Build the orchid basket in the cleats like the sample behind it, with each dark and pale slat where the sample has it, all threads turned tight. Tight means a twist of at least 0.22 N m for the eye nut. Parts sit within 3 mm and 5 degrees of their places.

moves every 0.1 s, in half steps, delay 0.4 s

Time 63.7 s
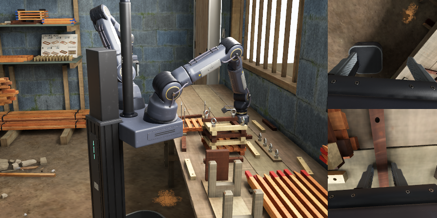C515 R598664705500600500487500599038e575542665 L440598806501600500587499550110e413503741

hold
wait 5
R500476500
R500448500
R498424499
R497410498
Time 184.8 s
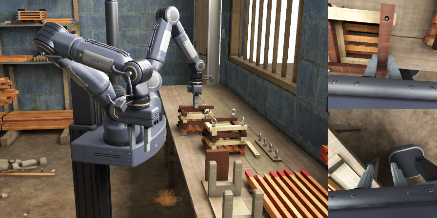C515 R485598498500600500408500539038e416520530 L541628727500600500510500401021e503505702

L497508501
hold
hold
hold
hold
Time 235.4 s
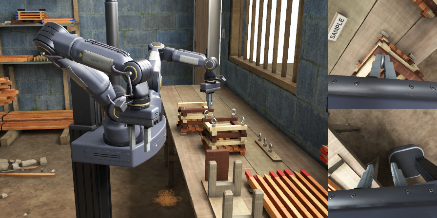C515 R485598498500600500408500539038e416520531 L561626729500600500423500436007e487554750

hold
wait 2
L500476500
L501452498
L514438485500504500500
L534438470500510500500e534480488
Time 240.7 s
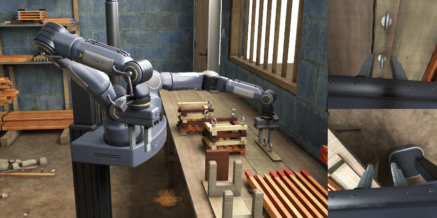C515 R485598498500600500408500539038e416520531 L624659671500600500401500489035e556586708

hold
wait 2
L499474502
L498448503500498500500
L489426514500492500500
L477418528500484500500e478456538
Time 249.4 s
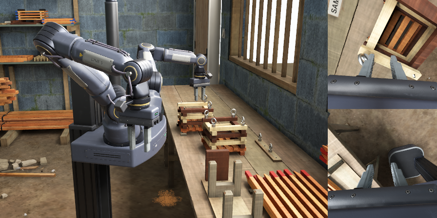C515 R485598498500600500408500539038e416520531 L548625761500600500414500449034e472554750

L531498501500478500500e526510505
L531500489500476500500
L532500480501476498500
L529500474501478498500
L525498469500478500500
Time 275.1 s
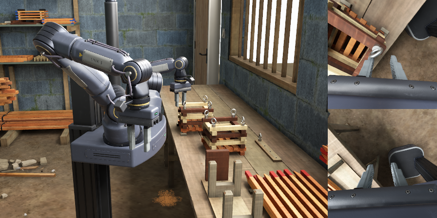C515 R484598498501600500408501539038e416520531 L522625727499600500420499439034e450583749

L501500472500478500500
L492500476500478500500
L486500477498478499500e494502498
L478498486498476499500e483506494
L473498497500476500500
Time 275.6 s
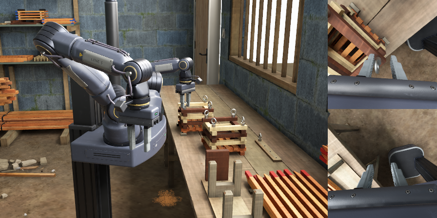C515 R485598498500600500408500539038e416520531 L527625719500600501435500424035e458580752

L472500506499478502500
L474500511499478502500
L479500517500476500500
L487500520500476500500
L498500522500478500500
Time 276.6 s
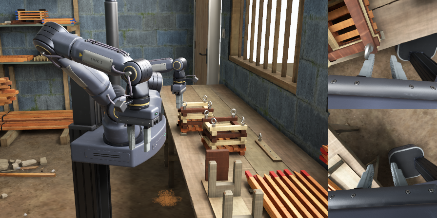C515 R484598498500600500408500539038e416520531 L519625721501600500474500404034e447579748

L538500496500478500500
L537500491500478500500
L527500484500478500500
L517498480501478498500
L509500475501478498500
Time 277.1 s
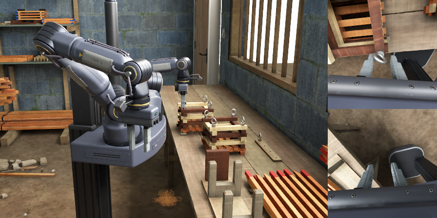C515 R484598498501600500408500539038e416520531 L526625724500600500496500400034e455577751

L503500473498478499500e515500503
L492498476498478499500e503502499
L481498481500476500500
L475500486500476500500
L472500492500478500500
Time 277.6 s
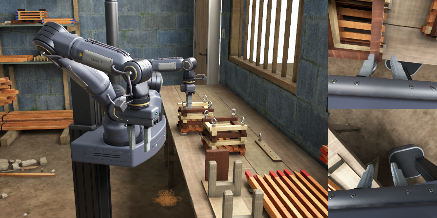C515 R485598498501600500408500539038e416520531 L532626719500600501517501401035e462575753

L472500499500476500500
L477500506499476502500
L483500515499478502500
L490500522500478500500e478506493
L499500528500476500500
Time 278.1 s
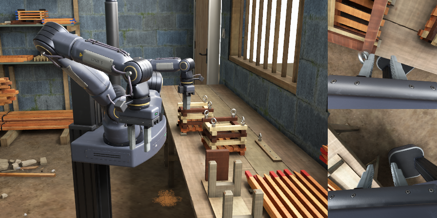C515 R485598498500600500408500539038e416520531 L527626716500600500538500408034e457574751

L507500530500476500500
L517500530500478500500
L525500528500478500500
L531500522502478501500
L532500516502478501500
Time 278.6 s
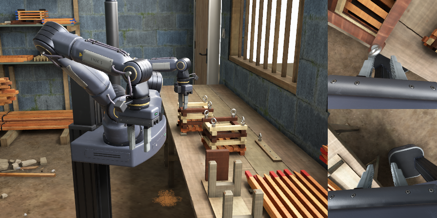C515 R484598498501600500408500539038e416520531 L524626720500600500558500418034e452574750

L530498505501478498500
L527498496501476498500e526500507
L522498488500478500500
L518500483500478500500
L508500477500478500500
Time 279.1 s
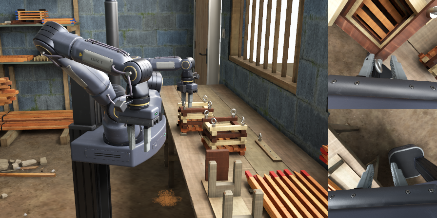C515 R485598498501600500408500539038e416520531 L531626727499600500574500433035e458571751

L499500473500476500500
L491500473498478499500
L484500473498478499500e494516501
L479498481500476500500e487522501
L477500492500476500500
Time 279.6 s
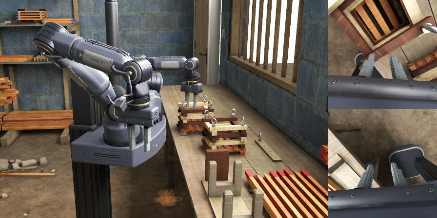C515 R485598498500600500408500539038e416520531 L535626723499600500587501450035e464570753

L477500502500476500500
L476500508500478500500
L478500519500478500500
L487500527500478500500
L494500534500476500500
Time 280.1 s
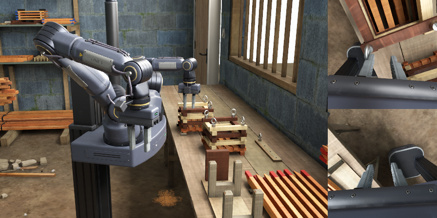C515 R485598498500600500408500539038e416520531 L531626718500600500596500470034e460571752

L499500538500476500500e487500494
L507500538500476500500e497502498
L511500531500480500500e504500500
L502498511500486500500e498498499
L488498490e489496495
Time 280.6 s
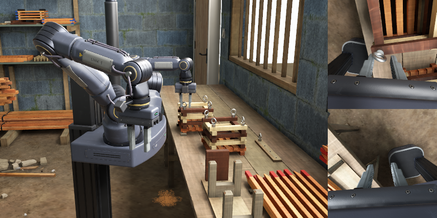C515 R485598498500600500408500539038e416520531 L527626725500600500600500492034e453571750

L485500479e491498496
L491500477e498500499
L495500485
hold
hold
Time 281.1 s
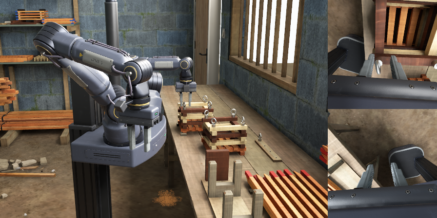C515 R485598498500600500408500539038e416520531 L526626728500600500600500506034e451571749

hold
hold
L501500498
L503500499
L503500499
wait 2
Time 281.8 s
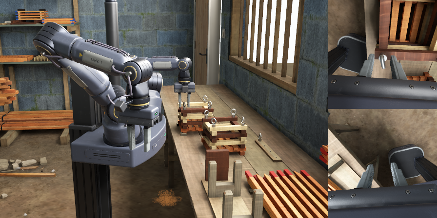C515 R485598498501600500408500539038e416520531 L526626725500600500600500505034e451571749

L500500500500500500466
hold
hold
hold
hold
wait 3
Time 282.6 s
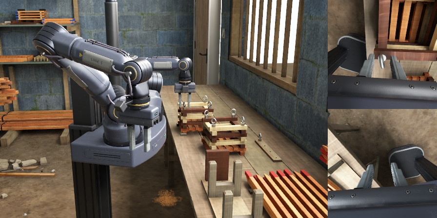C515 R485598498501600500408500539038e416520531 L526626725500600500600500505029e452571749

L500498500500502500500
L500498500500532500500
L500498500500570500500e503514502
L500498500500592500500
L500498500500598500500e505520503
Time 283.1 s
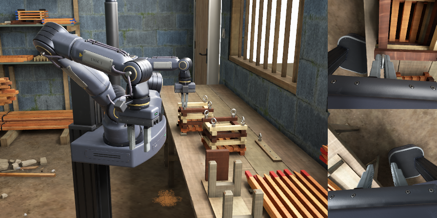C515 R485598498501600500408500539038e416520531 L526626725500600500600500505007e452571749

L500498500500596500500
L500498500500596500500e505524503
L500498500500596500500
L501498498500598500500
L501498498500596500500e505520503
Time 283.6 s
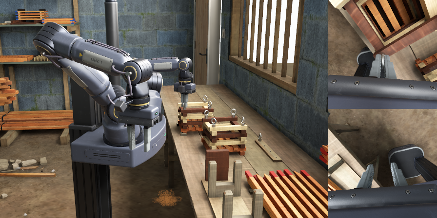C515 R485598498501600500408500539038e416520531 L526626725500600500573500432006e452575750

L501498498500594500500
L500498500500582500500
L500498500500570500500e502512501
L500498500500552500500
L501498498500538500500
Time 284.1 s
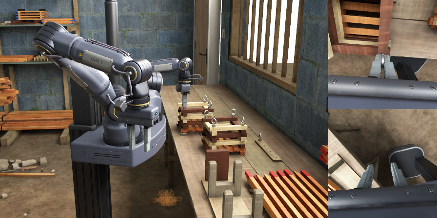C515 R485598498501600500408500539038e416520531 L526626725500600500493500400006e453580751

L501498498500522500500
L500498500500510500500
hold
hold
hold
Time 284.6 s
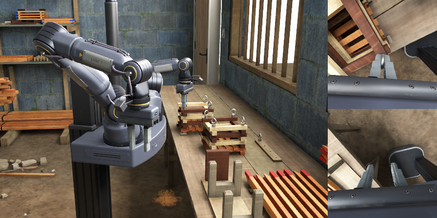C515 R485598498501600500408500539038e416520531 L526626725500600500450500414006e454582751

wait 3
L500496500500546500500e502512501
L500496500500592500500
L500498500500610500500
L500498500498608499500e494488498
L501496498500584500500
L500500500500484500500e500504500
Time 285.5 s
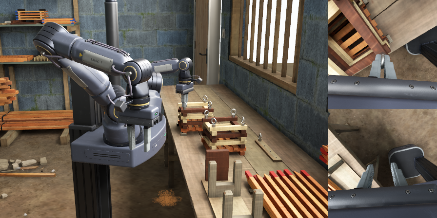C515 R485598498500600500408500539038e416520531 L526626725500600500430500428006e454584751

hold
hold
hold
hold
L498500499500524500500
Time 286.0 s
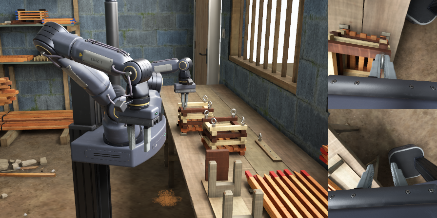C515 R485598498500600500408500539038e416520531 L526626725500600500406500466007e454583751

L498500499500546500500e500508500
L500500500500538500500
L500500500500518500500
hold
hold
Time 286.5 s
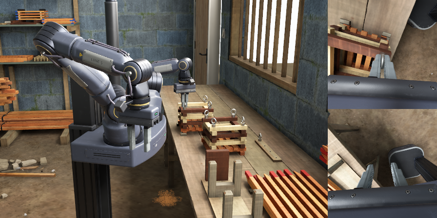C515 R485598498500600500408500539038e416520531 L526626725500600500402500479007e454584751

hold
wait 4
L501502498500502500529
hold
hold
hold
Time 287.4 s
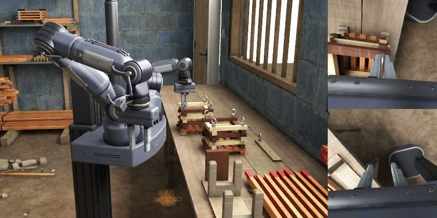C515 R484598498501600500408500539038e416520531 L526626725500600500401500486007e454584751

L500500500
hold
hold
hold
hold
hold
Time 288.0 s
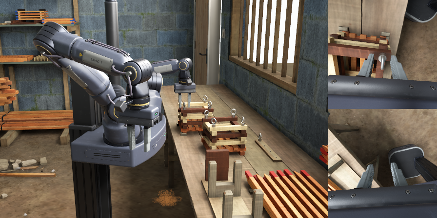C515 R485598498500600500408500539038e416520531 L526626725500600500401500487036e454584751

L500474500
L504448498e506450502
L525438490e527424506
L552440482e562430511
L580464473e593452515
L598486466500502500500e606446509
L605498463e612450501
L602500464e613474495
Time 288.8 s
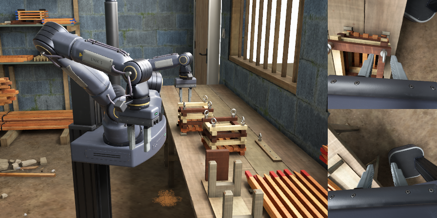C515 R484598498501600500408500539038e416520531 L530616724500600501401500487036e461571752

L605500463e616492490
L604498465e611500483
L605498463e609502475
L604500465e603506469
L604500465e600510463
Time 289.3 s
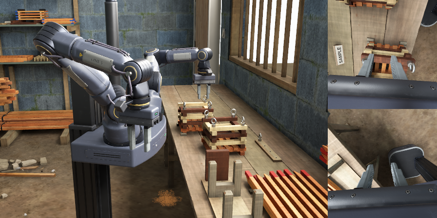C515 R485598498500600500408500539038e416520531 L556613715499600500401499488036e492562752

L605502463498502499500e601512454
L602504464e592514450
L598512466e585516446
L588540471e576532449
L573570476e562546456
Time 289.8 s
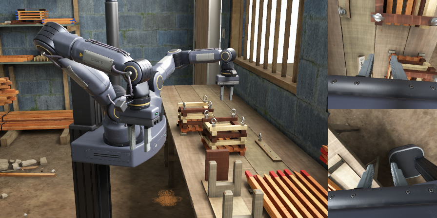C515 R485598498500600500408500539038e416520531 L586612705499600500401499488036e521563743

L561588480e551554462
L552590482e543552463
L549590484e538554463
L543584485e533552460
L531564489
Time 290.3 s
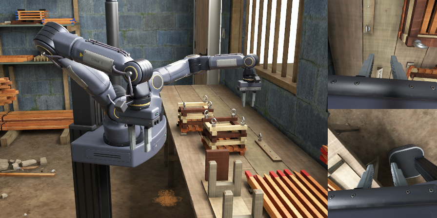C515 R485598498500600500408500539038e416520531 L610623697499600500401499488036e541572729

L522548492
L511524498
L503508499
hold
hold
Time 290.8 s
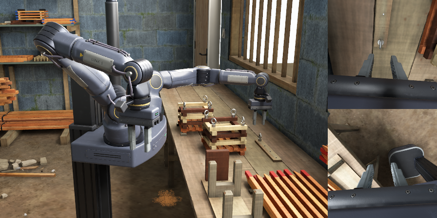C515 R485598498500600500408500539038e416520531 L622644693499600500401499488036e549583720

hold
hold
L497498501
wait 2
L495510492500502500500
L495524482500504500500
L496540483
L498548492e503532492
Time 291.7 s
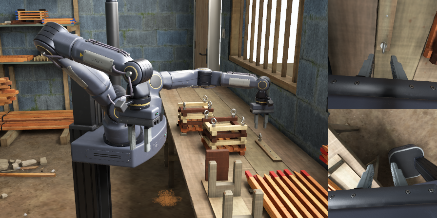C515 R485598498500600500408500539038e416520531 L623646693500600500401500488036e549584720

L498544499
L499532502501500498500
L497516501
hold
hold
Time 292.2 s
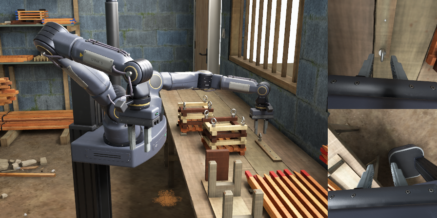C515 R485598498500600500408500539038e416520531 L622656690500600500400499490036e550590718

hold
L499498502500500500464
hold
hold
hold
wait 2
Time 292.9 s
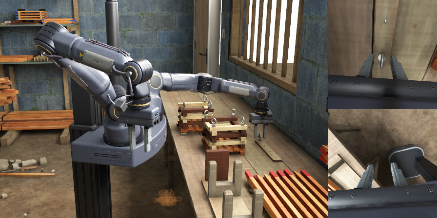C515 R485598498500600500408500539038e416520531 L622659690500600500401500490036e550591718

hold
hold
L498472499
L496446502
L484426511500492500500e489462521
L466418523500482500500e472462539
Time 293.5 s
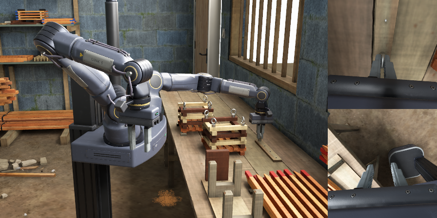C515 R485598498500600500408500539038e416520531 L622659690500600500401500490006e550591718

L448422536498472499500
L435430546499464502500
L427438550499460502500e438460560
L424438551499458502500e433462556
L420440553499458502500e428460553
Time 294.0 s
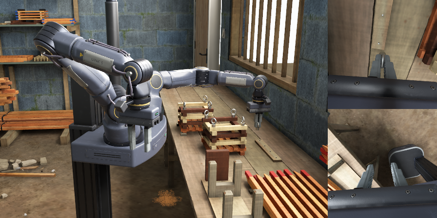C515 R485598498500600500408500539038e416519531 L616640695501600500403501477006e544580727

L423442553499458502500e427460546
L423444553500456500500e421458542
L423444553500456500500e417460537
L419442555499456502500e414458530
L419446555499456502500e414456523
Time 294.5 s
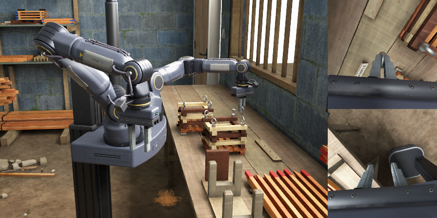C515 R485598498500600500408500539038e416520531 L595624708500600500418500442006e525569742

L418460557499456502500e409464520
L414476559500454500500e402470515
L413488561500452500500e400480511
L413496561499452502500e401486505
L412504559499452502500e400490500
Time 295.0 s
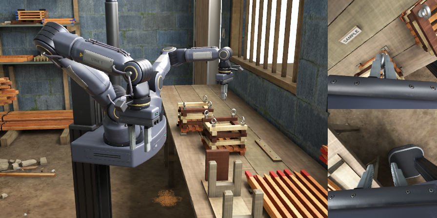C515 R485598498500600500408500539038e416520531 L574610723500600500449500414006e500558750

L412510559500450500500e402494494
L414518559500452500500e407500490
L414526559500452500500e412506486
L419528555502456501500e420508484
L430524550502460501500e431528489
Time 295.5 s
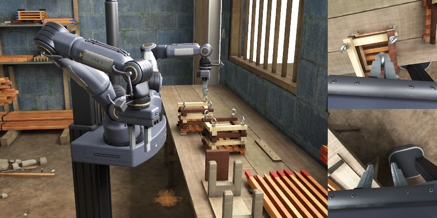C515 R485598498500600500408500539038e416520531 L550610739501600500493500400006e472554750

L443520540499468502500e450562501
L461514527499478502500e467580507
L479508515500488500500e485554505
Le494520501
hold
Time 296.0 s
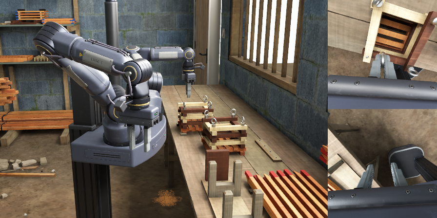C515 R484598498501600500408500539038e416520531 L529616753500600500532500405006e451562748

hold
hold
hold
L504500498
hold
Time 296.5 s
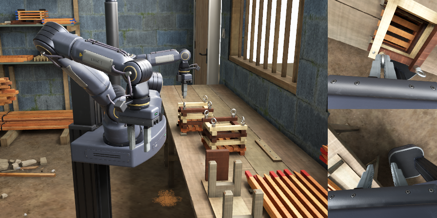C515 R485598498500600500408500539038e416520531 L526618755500600500537500407006e449569748

hold
hold
L492502509e496512500
L484508518e488532500
L480514520e488544500
L481518519e491544499
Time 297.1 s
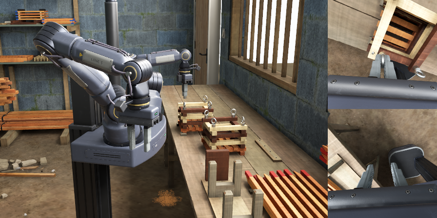C515 R485598498501600500408500539038e416520531 L527618755500600500537499407006e450569748

L487518513502500501500e496534500
L494516506
L500514500
L501512498
L501510498
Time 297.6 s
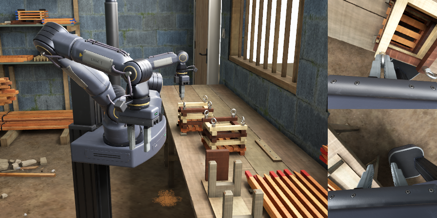C515 R484598498500600500408500539038e416520531 L522622760500600500537500407006e447579748

L500510500
hold
L501502498500508500500
L500504500500546500500e498508499
L500504500500588500500
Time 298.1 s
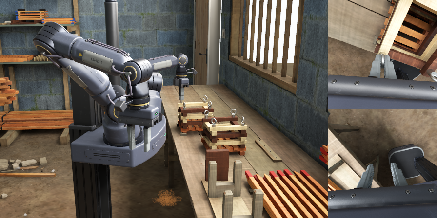C515 R484598498501600500408500539038e416520531 L522625760500600500537500407007e447580748

L502504501500606500500e500508500
L503504499500612500500e502512501
L503504499500612500500
L501504498500614500500e498504499
L501504498500614500500e500508500
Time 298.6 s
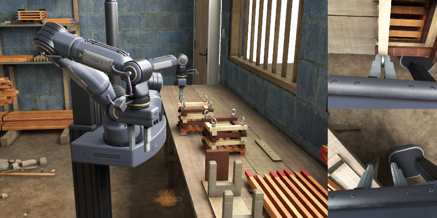C515 R484598498501600500408500539038e416520531 L522625760500600500484500401006e447581748

L501504498500604500500
L501504498500568500500e500506500
hold
L501504498500504500500
hold
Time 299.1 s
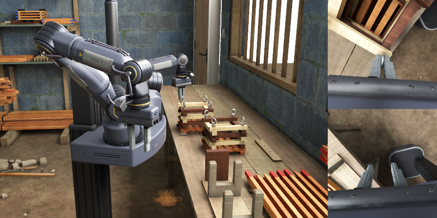C515 R484598498501600500408500539038e416520531 L522625760500600500407500462006e447582748

L500500500
hold
hold
hold
L500500500500500500528
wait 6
